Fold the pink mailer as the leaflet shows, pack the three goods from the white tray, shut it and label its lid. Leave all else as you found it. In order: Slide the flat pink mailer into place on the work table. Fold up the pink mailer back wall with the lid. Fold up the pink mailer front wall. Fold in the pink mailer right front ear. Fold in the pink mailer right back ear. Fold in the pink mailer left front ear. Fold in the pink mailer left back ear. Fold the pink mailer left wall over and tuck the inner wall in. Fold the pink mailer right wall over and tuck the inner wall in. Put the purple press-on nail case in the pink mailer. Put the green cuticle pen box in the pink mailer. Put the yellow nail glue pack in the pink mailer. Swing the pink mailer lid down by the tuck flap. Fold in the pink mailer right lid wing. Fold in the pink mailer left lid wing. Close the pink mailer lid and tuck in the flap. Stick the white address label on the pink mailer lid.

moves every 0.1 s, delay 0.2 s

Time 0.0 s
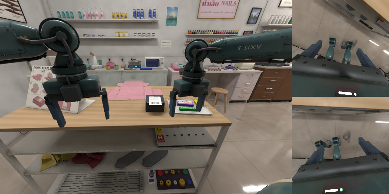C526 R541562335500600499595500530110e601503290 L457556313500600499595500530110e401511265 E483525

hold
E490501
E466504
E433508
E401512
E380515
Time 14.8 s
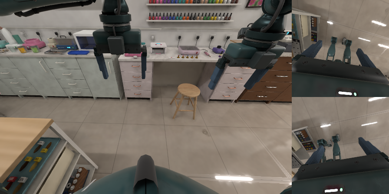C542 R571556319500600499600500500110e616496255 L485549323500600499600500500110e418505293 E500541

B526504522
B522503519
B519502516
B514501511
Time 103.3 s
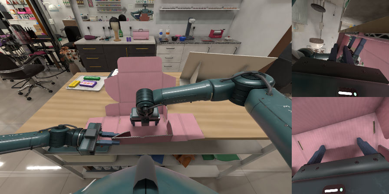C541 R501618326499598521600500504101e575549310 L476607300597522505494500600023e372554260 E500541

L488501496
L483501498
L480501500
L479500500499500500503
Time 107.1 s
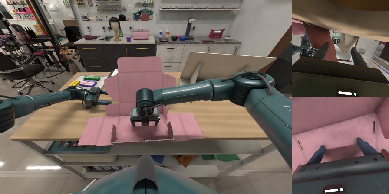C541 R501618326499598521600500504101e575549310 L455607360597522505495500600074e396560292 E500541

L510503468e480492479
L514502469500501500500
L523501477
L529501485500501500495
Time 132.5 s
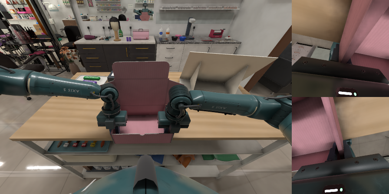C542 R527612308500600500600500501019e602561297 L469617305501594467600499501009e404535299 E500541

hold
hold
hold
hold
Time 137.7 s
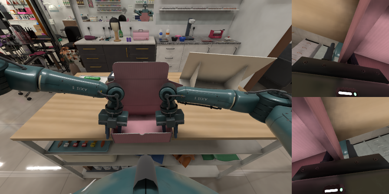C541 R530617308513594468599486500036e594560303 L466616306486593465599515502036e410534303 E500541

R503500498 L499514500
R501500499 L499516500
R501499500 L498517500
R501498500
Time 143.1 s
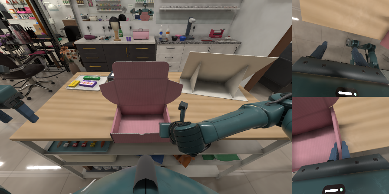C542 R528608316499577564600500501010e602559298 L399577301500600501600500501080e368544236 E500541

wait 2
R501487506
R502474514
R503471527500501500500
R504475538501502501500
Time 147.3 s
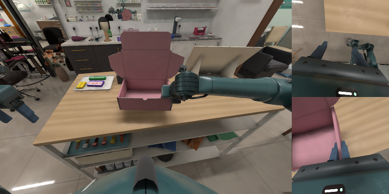C542 R531589346501577564600500498009e606546298 L399577301500600501600500501080e369544236 E500541

B489536482
B489536482
B488537482
B487537482
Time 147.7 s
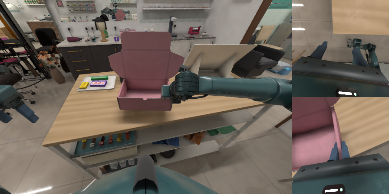C542 R531589346501577564600500498009e606546298 L399577301500600501600500501080e369544236 E500541

B487539481
B488539481
B488539481
B487539481
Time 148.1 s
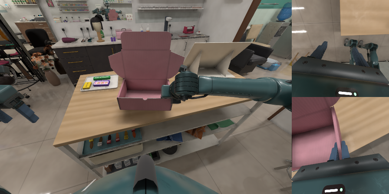C542 R532589346501577564600500498009e606546299 L399577301500600501600500501080e370544236 E500541

B486540481
B486541480
B487540480
B487541480
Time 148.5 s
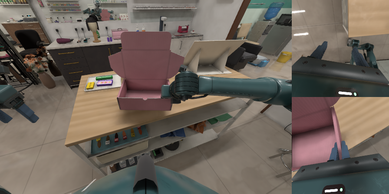C542 R532589346501577564600500498009e606546299 L399577301500600501600500501080e370544236 E500541

B487540480
B487540480
B487541480
B487541481
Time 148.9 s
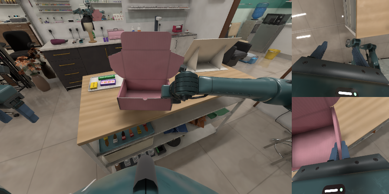C542 R532589346501577564600500498009e606546299 L399578301500600501600500501080e370544236 E500541

B487540481
B487540480
B487540480
B487540481
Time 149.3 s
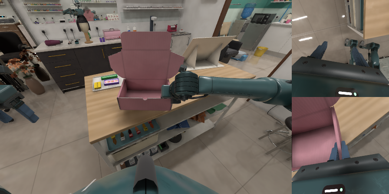C542 R532589346501577564600500498009e606546299 L399578301500600501600500501080e370544236 E500541

B487538482
B487539481
B488538481
B488537481
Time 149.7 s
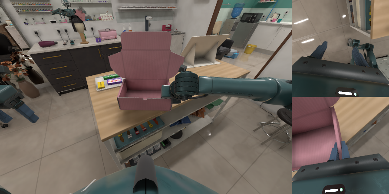C542 R532589346501577564600500498009e606546298 L399577301500600501600500501080e369544236 E500541

B488536482
B488536483
B488535483
B489534483
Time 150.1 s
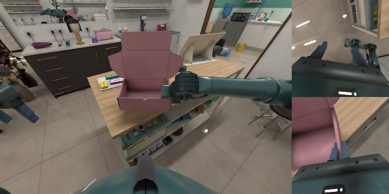C542 R531589346501577564600500498009e606546298 L399577301500600501600500501080e369544236 E500541

B489533484
B489532485
B490532484
B490530485
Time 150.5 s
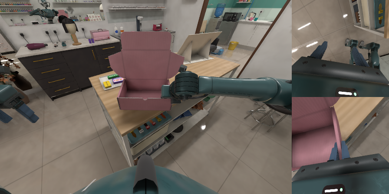C542 R531589346501577564600500498009e606546298 L399577301500600501600500501080e369544236 E500541

B490529486
B491528487
B492527487
B492525487
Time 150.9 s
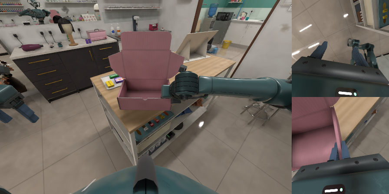C542 R532589346501577564600500498009e606546298 L399577301500600501600500501080e369544236 E500541

B492524488
B492523489
B492522490
B493520490
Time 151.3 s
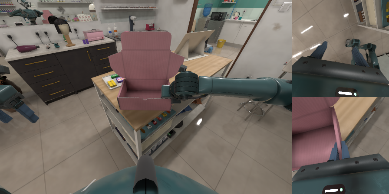C542 R531589346501577564600500498009e606546298 L399577301500600501600500501080e369544236 E500541

B494518491
B495517492
B495515492
B495514493
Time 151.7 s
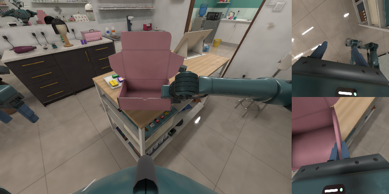C542 R531589346501577564600500498009e605546298 L399577301500600501600500501080e368544236 E500541

B495512494
B496511495
B497509495
B498508496
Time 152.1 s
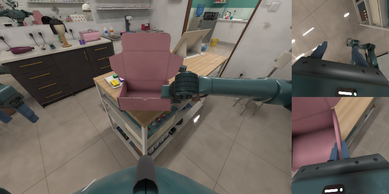C542 R532589346501577564600500498009e605546297 L399578301500600501600500501080e368544236 E500541

B498506497
B498505498
hold
hold
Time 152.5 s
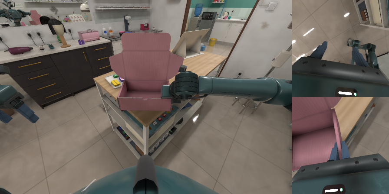C542 R532589346501577564600500498009e605546297 L399578301500600501600500501080e368544236 E500541

B501501498
B501504495
B502508492
B504511490
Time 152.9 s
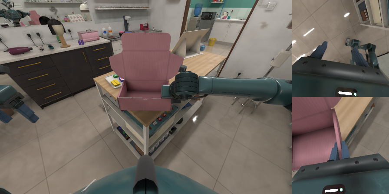C542 R531589346501577564600500498009e605546297 L399577301500600501600500501080e367544236 E500541

B505513486
B506516482
B507519479
B508522477
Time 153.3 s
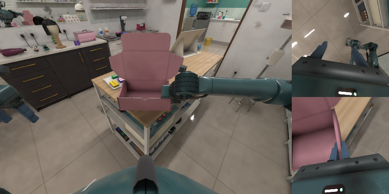C542 R532589346501577564600500498009e605546297 L399578301500600501600500501080e368544235 E500541

B509524474
B510526471
B510528469
B511531466
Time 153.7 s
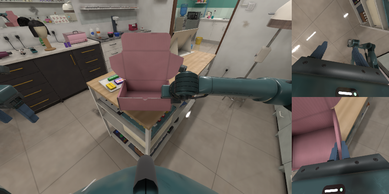C542 R532589346501577564600500498009e605546298 L399577301500600501600500501080e369544234 E500541

B512532465
B513534463
B514535461
B514536460
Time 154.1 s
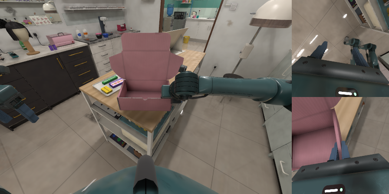C542 R531589346501577564600500498009e606546298 L399577301500600501600500501080e369544234 E500541

B514537459
B514538459
B515538458
B515539458
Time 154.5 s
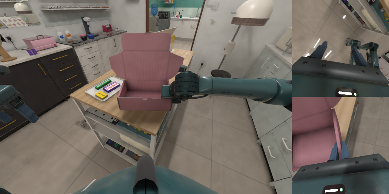C542 R532589346501577564600500498009e606546298 L399578301500600501600500501080e369544234 E500541

B515538458
B515537459
B514537459
B514537460
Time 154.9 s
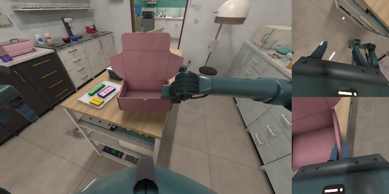C542 R532589346501577564600500498009e606546298 L399578301500600501600500501080e370544234 E500541

B513535462
B513533464
B512532465
B512530466
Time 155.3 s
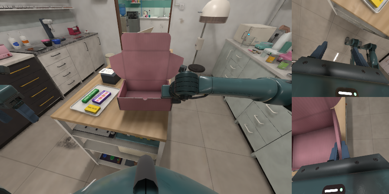C542 R532589346501577564600500498009e606546298 L399578301500600501600500501080e369544234 E500541

B511528469
B510526472
B508524474
B507521477
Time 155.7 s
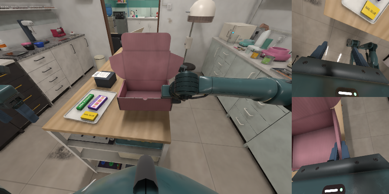C542 R532589346501577564600500498009e605546297 L399578301500600501600500501080e369544234 E500541

B507518480
B506515483
B504512486
B503510490
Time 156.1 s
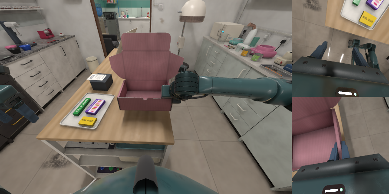C542 R532589346501577564600500498009e605546297 L399577301500600501600500501080e368544235 E500541

B502507493
hold
hold
hold
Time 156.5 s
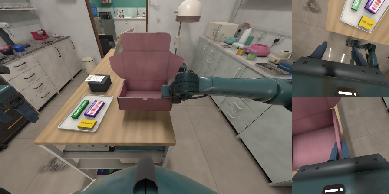C542 R532589346501577564600500498009e605546297 L399578301500600501600500501080e368544236 E500541

R500502500 L500502500
R500509500e500509500 L500509500e500509500
R500517500e500517500 L500517500e500518500
R500521500e500522500 L500522500e500522500
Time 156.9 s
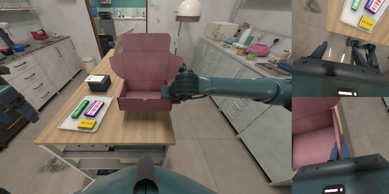C542 R532590346501577564600500498009e605546297 L399578301500600501600500501080e368544236 E500541

R500520500e500521500 L500521500e500520500
R500517500e500518500 L500517500e500518501
R500508500e500510500 L500508500e500511501
hold
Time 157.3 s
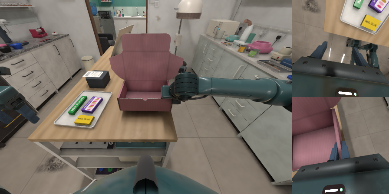C542 R532590346501577564600500498009e605546297 L399578301500600501600500501080e368543236 E500541

hold
hold
hold
R494505501
R489510501500499501500
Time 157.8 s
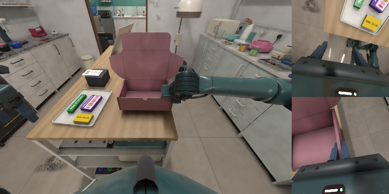C542 R532589346501577564600500498009e605546297 L399577301500600501600500501080e368544236 E500541

R492513501
R497513500
R499512500 L500500500
R500509500
